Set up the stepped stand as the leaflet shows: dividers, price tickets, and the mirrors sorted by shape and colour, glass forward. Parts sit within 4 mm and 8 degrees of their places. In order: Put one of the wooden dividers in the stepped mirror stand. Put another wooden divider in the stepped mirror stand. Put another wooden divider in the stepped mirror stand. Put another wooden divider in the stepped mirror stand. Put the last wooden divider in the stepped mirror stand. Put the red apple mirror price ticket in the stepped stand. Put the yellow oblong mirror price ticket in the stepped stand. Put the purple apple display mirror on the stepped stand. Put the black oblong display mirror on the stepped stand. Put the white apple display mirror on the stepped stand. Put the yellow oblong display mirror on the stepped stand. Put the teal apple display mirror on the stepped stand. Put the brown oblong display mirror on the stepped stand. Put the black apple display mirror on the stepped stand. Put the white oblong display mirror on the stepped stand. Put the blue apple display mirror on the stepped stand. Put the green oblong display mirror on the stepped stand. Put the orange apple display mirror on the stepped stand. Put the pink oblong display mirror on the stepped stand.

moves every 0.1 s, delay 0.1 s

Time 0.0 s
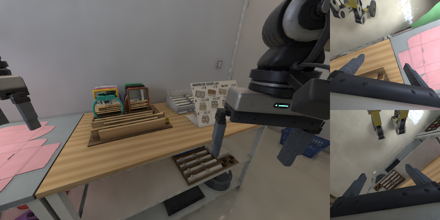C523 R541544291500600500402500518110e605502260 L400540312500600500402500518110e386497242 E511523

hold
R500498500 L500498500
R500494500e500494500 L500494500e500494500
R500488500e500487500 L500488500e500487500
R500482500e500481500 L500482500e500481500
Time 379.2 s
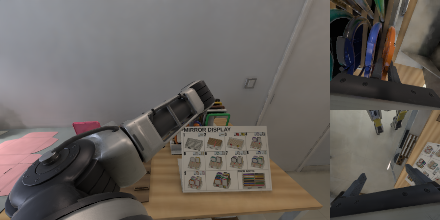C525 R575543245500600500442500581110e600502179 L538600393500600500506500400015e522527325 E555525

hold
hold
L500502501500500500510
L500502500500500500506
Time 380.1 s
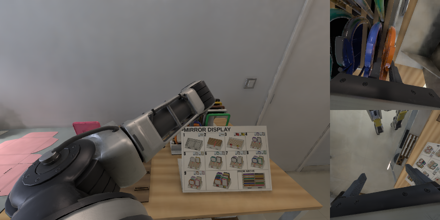C525 R575543245500600500442500581110e600502179 L538600393500600500506500400021e522527325 E555525

L500478501
L500469500
L499468499
L496469499500498500500
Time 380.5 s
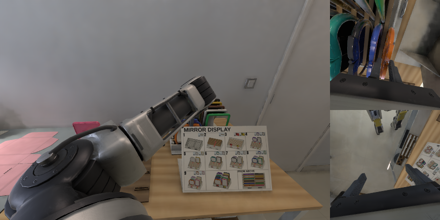C525 R575543245500600500442500581110e600502179 L538592393500600500506500400021e522523325 E555525

L490473500500496500505
L478482499500492500500
L465491498499486500500
L455496497499480500500
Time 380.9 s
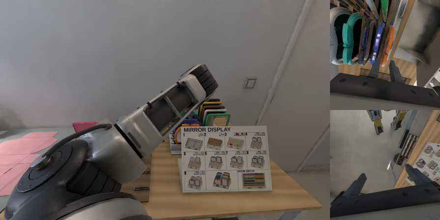C525 R575543245500600500442500581110e600502179 L534581393500600501512501401026e521515323 E555525

L449497497500477500500
L446497497500474500500
L446497497500471500500
L446498497500470501500
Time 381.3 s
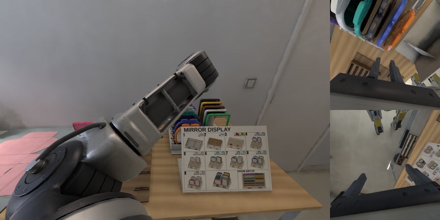C525 R575543245500600500442500581110e600502179 L513579392501600500544500410026e518509322 E555525

L446498497500469501500
L446497496500467500500
L447497496500466500500
L447497497499465500500
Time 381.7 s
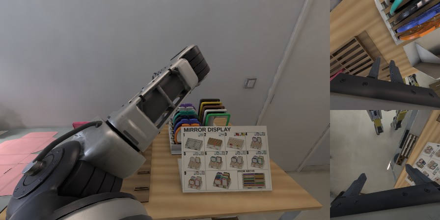C525 R575543245500600500442500581110e600502179 L489578390501600500580500440026e513506324 E555525

L447498497499465500500
L447498497500465501500
L448497497500465501500
L449497497500465501500
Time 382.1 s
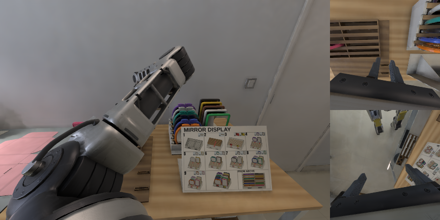C525 R575543245500600500442500581110e600502179 L467577388501600500599499488026e506506330 E555525

L449498497500465500500
L448498497500465500500
L447497497500465500500
L446497498500465501500
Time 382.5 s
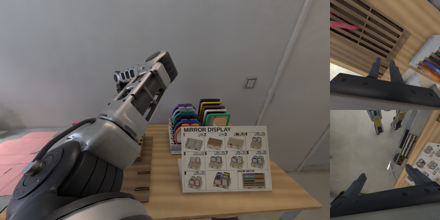C525 R575543245500600500442500581110e600502179 L444576386501600500592499540026e494509336 E555525

L446497497500466501500
L446498497500467500500
L447498497500468500500
L446498497500469500500
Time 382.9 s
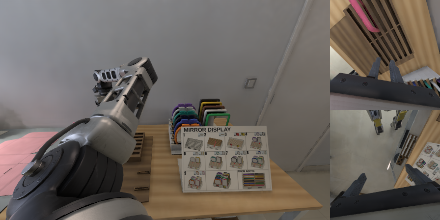C525 R575543245500600500442500581110e600502179 L421575385500600500561500580026e478512342 E555525

L446497497500470500500
L447497497500473500500
L449497497500475501500
L455498498500479501500
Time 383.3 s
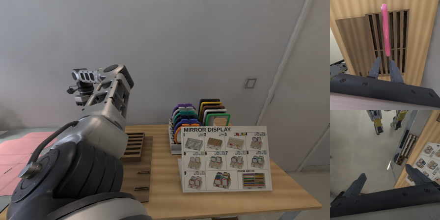C525 R575543245500600500442500581110e600502179 L398573383501600500521500598026e457518343 E555525

L462498498501484500500
L472499499501490500500
L482500499500494500500
L492500500500497501500
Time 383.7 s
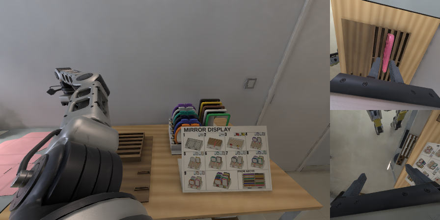C525 R575543245500600500442500581110e600502179 L382573382501600500496500600026e438524338 E555525

hold
hold
L500499500500500500500
L499500500
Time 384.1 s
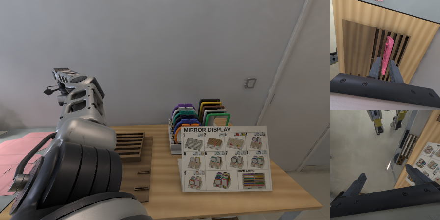C525 R575543245500600500442500581110e600502179 L380573382500600500493500600026e435525337 E555525

hold
hold
hold
L504508503
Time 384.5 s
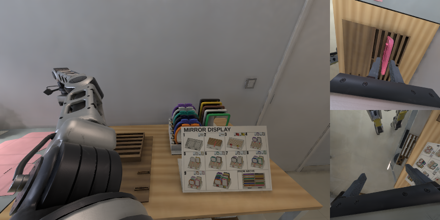C525 R575543245500600500442500581110e600502179 L379573382500600500493500600026e435525336 E555525

L507516506
L509521507
L509523506
L506523503
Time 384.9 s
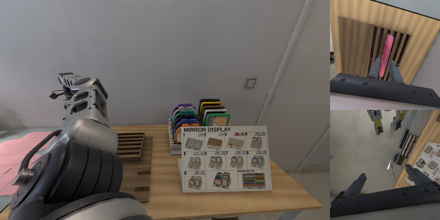C525 R575543245500600500442500581110e600502179 L382580384500600500493500600026e437526338 E555525

L502521501
L500517500
L500513500
L500507500
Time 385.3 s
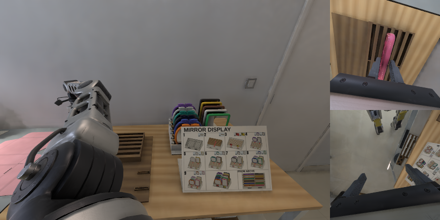C525 R575543245500600500442500581110e600502179 L383588385500600500493501600026e439529339 E555525

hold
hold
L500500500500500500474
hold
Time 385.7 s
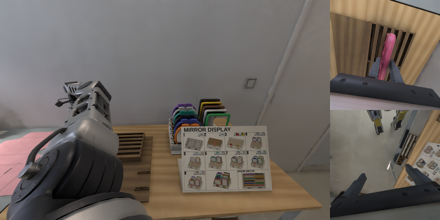C525 R575543245500600500442500581110e600502179 L383589385500600500493500600024e439529339 E555525

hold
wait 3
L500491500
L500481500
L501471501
